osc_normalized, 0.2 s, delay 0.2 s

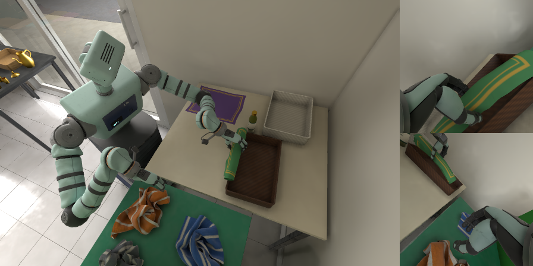R 516 -151 132, 14 3 -99, 97 21 14, 31, tips 13 17 104, 17 61 106, 3 61 105. L 690 182 122, 30 9 -95, -91 -27 -31, 40, tips 12 -8 105, 18 -60 106, 4 -61 105. Base. Camera 860 -253 838, -40 46 -79, 80 59 -7

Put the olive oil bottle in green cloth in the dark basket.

[0.003, 0.001, -0.001, 0.000, 0.000, 0.000, 0.23, 0.000, 0.000, 0.000, 0.000, 0.000, 0.000, 0.000, 0.000, 0.000, 0.201, 0.055, -0.021, 0.014, -0.032, 0.001, 0.38, 0.000, 0.000, 0.000, 0.000, 0.000, 0.000, 0.000, 0.000, 0.000, 0.000, 0.000, 0.000]
